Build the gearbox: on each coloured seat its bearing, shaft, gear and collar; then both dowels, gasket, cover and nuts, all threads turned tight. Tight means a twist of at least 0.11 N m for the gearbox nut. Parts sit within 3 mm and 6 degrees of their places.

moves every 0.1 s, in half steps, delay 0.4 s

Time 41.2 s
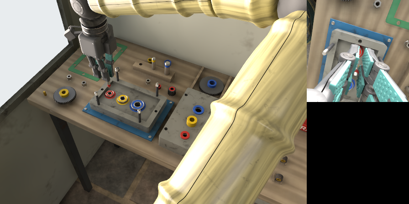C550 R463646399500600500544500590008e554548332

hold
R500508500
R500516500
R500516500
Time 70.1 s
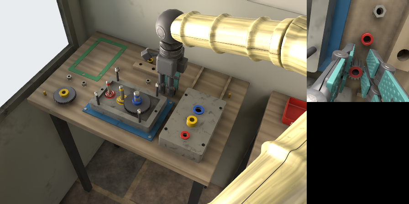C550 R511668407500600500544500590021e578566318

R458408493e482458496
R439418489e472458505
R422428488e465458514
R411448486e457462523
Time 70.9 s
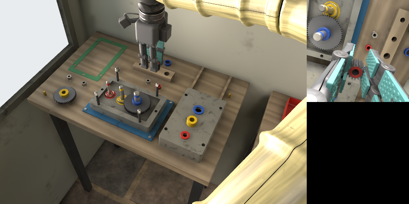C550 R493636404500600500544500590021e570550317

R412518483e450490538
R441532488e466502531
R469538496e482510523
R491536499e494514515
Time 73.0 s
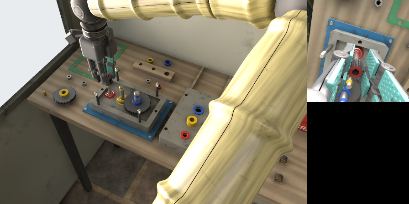C550 R463649399500600500544500590021e553549333

R500520500
hold
hold
hold
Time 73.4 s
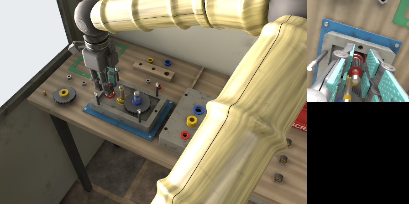C550 R463658399500600500544500590021e553553336

R500502500500500500510
R500498500500500500509
R500482500
R498462501
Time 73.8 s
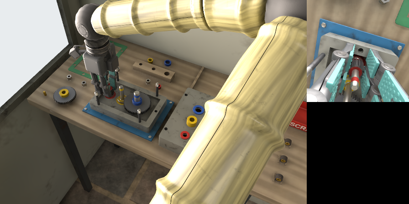C550 R463660399500600500544500590021e552553337

R491442499e501476485
R481428500e495472485
R458428500e475468496
R434442497500498500505e455470511
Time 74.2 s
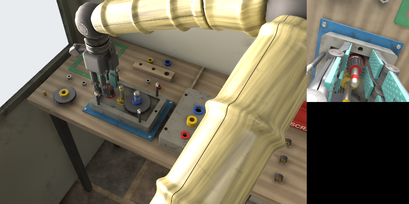C550 R463657399500600500544500590031e552551335

R412470496e438478529
R404500497e429490541
R404520497e426500544
R415528497e433506540
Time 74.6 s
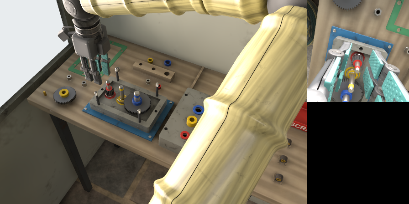C550 R457644399500600500544500590031e550547334

R438528498e450508532
R461528498e467510522
R482528498e486512513
R493524498e495512510
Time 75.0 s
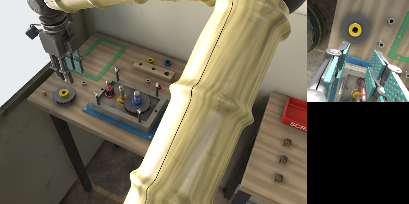C550 R437644398500600500543500590036e536544342

R500512500
hold
hold
R500500500
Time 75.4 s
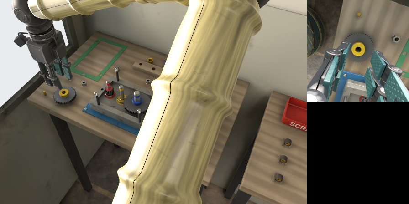C550 R429650398500600500543500590036e527546347

hold
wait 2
R500500500
hold
hold
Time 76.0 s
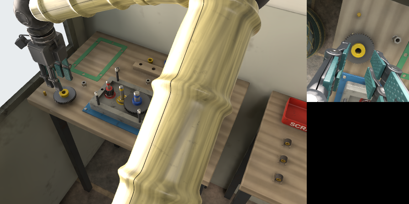C550 R430651398500600500543500590036e527547348

R500530500
R500558500
R500558500e493528517
R498540501e498522513
R500524500e498512507
R499514498e498506505
R497508499
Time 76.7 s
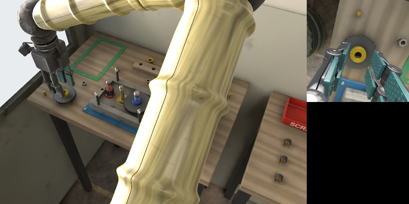C550 R430659398500600500543500590036e526549349

hold
R500500500
R500498500500500500464
hold
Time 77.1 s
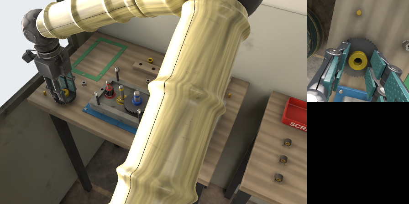C550 R430664398500600500543500590036e526552351

hold
hold
hold
hold
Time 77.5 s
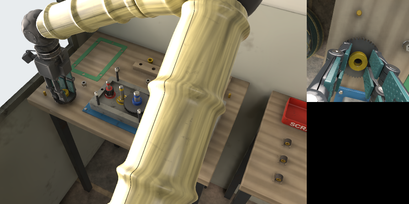C550 R430664398500600500543500590025e526552352

R500482500
R504462501
R516440499e525474475
R532428495e539472466
R555424494e556470453
R573430490e567472448
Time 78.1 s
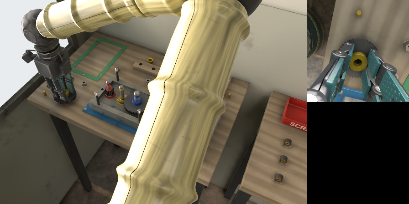C550 R430662398500600500543500590024e526550350

R585438490e576480443
R592448490e575486441
R594456489e575492441
R595460489e574496439
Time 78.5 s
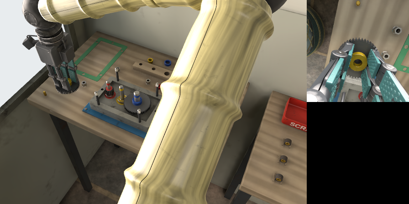C550 R436649398500600500543500590024e533546344

R593468487e570502440
R587478489e564506445
R567498492e547510463
R542518494
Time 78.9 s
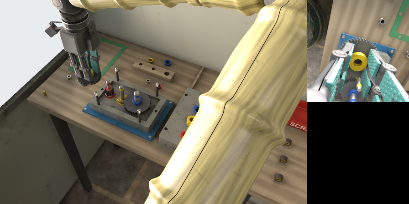C550 R458637395499600500543500590024e554543328

R518528498
R504524501
R500512500
hold
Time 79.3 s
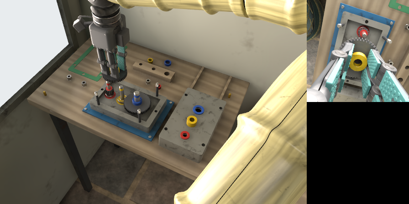C550 R474634393499600500543500590024e563544320

hold
R497498499
hold
hold
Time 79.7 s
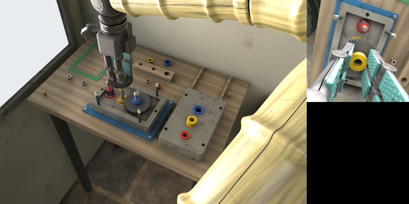C550 R476639393500600500543500590024e565546320

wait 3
R497506499
R496516499
R498516501
R498510501
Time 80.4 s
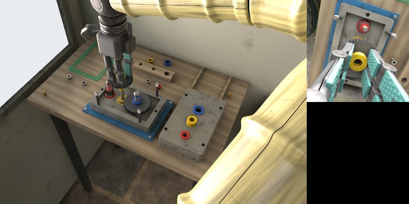C550 R476639393500600500543500590024e565546320

R500508500
R499510498
R500512500e504510505
R500510500
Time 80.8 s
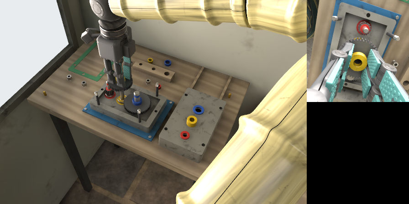C550 R476642393500600500543500590024e564547321

R500506500
R497500499
hold
hold
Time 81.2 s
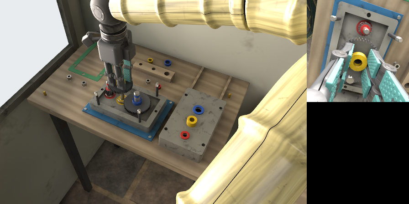C550 R476645393500600500543500590024e564548322

R500516500
R500534500
R500544500
R498540501e500520513
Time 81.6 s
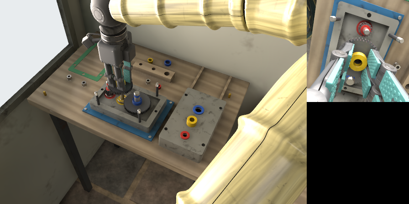C550 R475645393500600500543500590024e564548323

R497528499
R497516499
R497516499
hold
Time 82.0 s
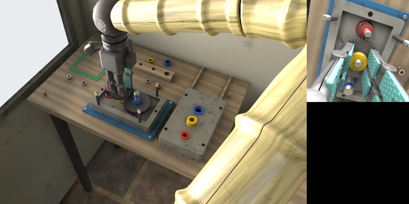C550 R476653393500600500543500590024e564550324

hold
hold
R500500500500500500510
R498500501500500500508
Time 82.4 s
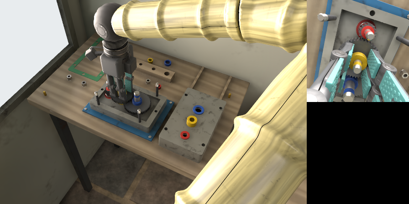C550 R476656393500600500543500590024e564552326

hold
hold
R500494500
R500480500
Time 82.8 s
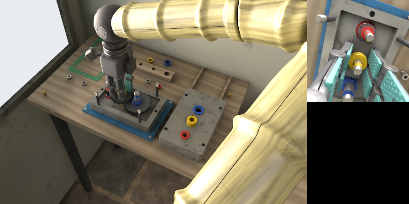C550 R475656393500600500543500590032e564553326

R503462501
R511440509e510484480
R525430519e516486473
R550440536e521494474
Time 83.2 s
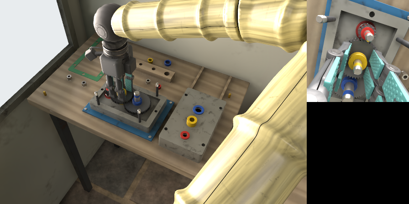C550 R476656393500600500543500590032e564552326

R569462548500502500492e526506476
R579488558e523518488
R582512561e522528497
R573538553
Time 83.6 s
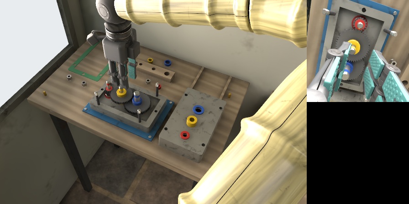C550 R480643395500600500543500590032e566549322

R558556541
R536560524
R515552512e504526511
R503540501
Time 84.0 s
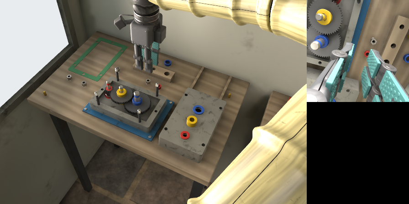C550 R497642408499600500544500590024e571553319

R499528498
R497514499
hold
hold
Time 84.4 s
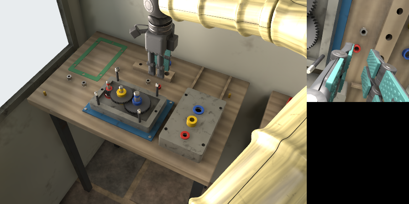C550 R503654412500600500544500590024e572559321

R500500500
hold
hold
R499532496
R498560494498498501500e501526515
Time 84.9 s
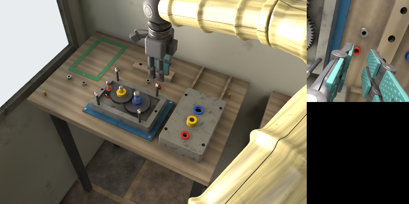C550 R503656412500600500544500590024e572560322

R499560496e503528514
R500540500e501520510
R499522498
R497514499
R498508501
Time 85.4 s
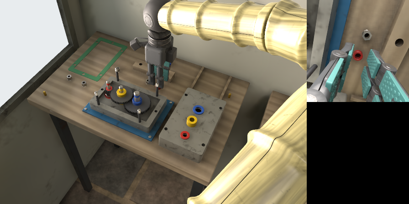C550 R503665412500600499543501590024e572563323

hold
hold
R499498498500500500475
hold
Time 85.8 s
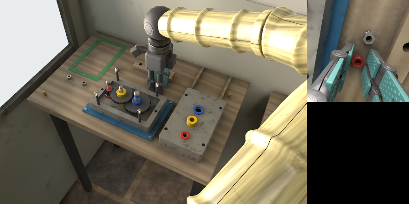C550 R503670411500600499543501590024e572566325

R500500500
hold
hold
hold
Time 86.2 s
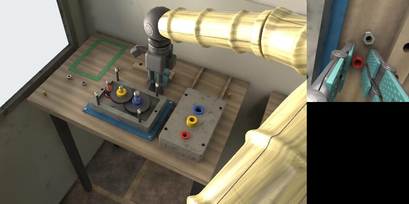C550 R503670411500600499543501590020e572566325

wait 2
R497480499
R495460498
R481438494e496472489
R465426489e490466491
R442426479e480460498
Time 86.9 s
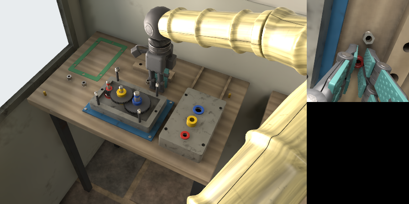C550 R503670412500600499543501590012e572566325

R425432473e472458503
R413442468e465460510
R408450466e460462514
R408458466500500500500e457464517
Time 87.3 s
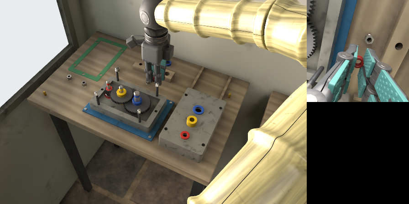C550 R500658410499600500543500590012e571560323

R413468468e460470518
R430484473e466480518
R449500481e474490517
R473514490
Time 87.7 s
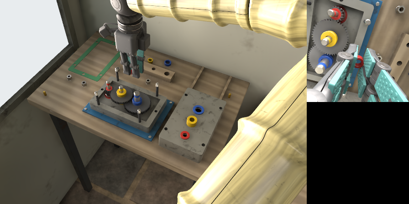C550 R482645404500600500543500590012e564551325

R490520497
R500516500
hold
hold
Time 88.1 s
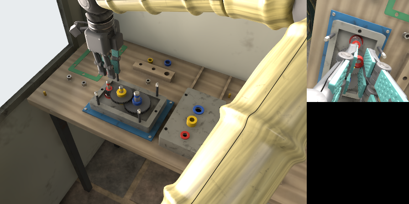C550 R467641398500600500543500590012e557546328

hold
R500508500
R500516500
R499518498
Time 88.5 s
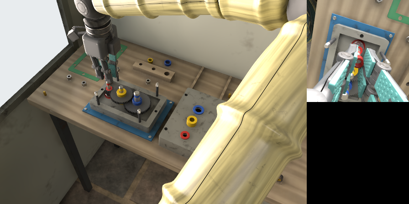C550 R466644398500600500543500590012e556547330

R499514498
R500514500
R500518500
R498530501e501518510
R498538501e501522515
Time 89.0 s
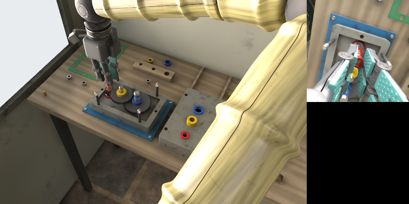C550 R466647398500600500543500590012e556548330

R500532500
R500520500
R499508498
hold
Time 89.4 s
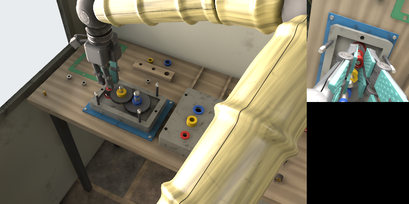C550 R466653398500600500543500590012e556551333

hold
R500500500500500500510
R500496500500500500509
R500482500500502500500
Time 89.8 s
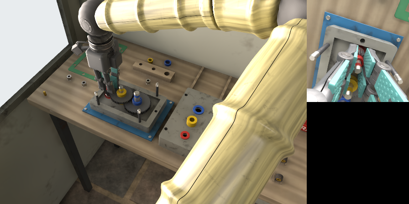C550 R466656398500600500543500590012e555552333

R501464502500508500500
R504442507500524500500e498474482
R511430520499542498500e495468480
R526434544500554500500e492470484
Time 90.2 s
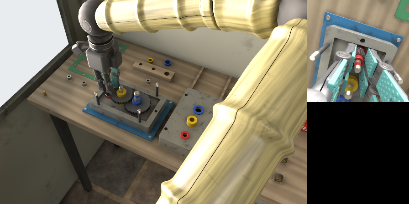C550 R466656398500600500543500590022e556552333

R539448565500560500500e489478493
R550476578500562500500e487492505
R554500583499562498509e484502516
R554518585501562497500e481510524
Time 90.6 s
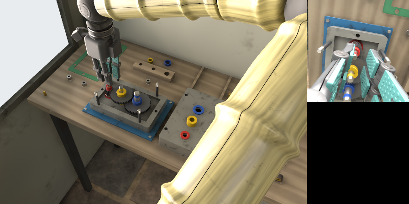C550 R468643401500600500562500578021e555545329

R552526586501562497500e478514529
R552532584502562499500e477520531
R551534582502560499500e476522534
R549540576501558497500e476526534
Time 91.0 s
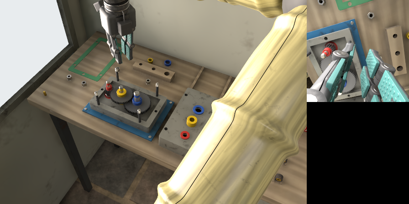C550 R477638415499600499588501547022e553544330

R542540568501554497500e476528534
R529542549502542499500
R519538530502530499500
R508532512502516499500
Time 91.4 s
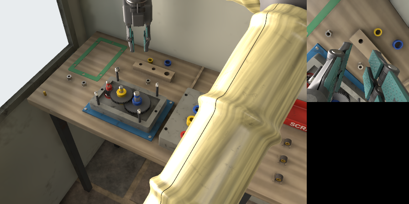C550 R489645433499600499600501503030e548548337

R501524504
R500514500
hold
hold
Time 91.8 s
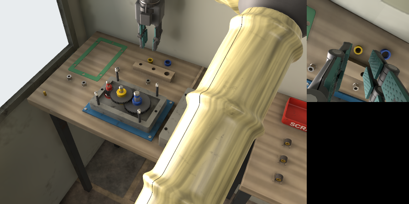C550 R496654445500600499595500469030e544555343

hold
R501530502
R504558505e499530515
R501560504e501530515
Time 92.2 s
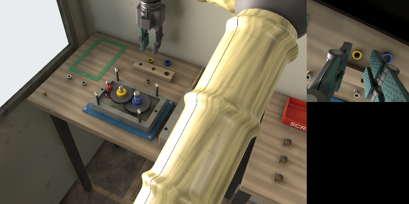C550 R496657445500600500595500468030e543555344

R501540502502500499500e501520510
R497522499
R497514499
R498508501
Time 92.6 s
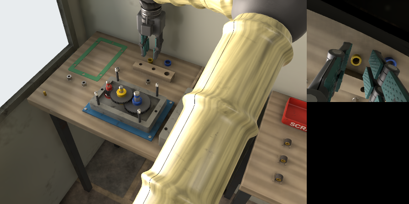C550 R497665445500600499595500469030e543558346

hold
hold
R500498500500500500469
hold
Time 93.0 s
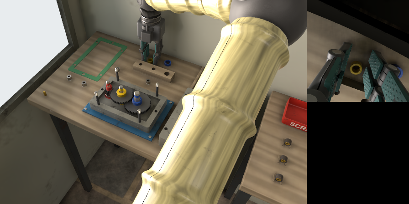C550 R497669446500600500595500469030e543561347

hold
hold
hold
hold
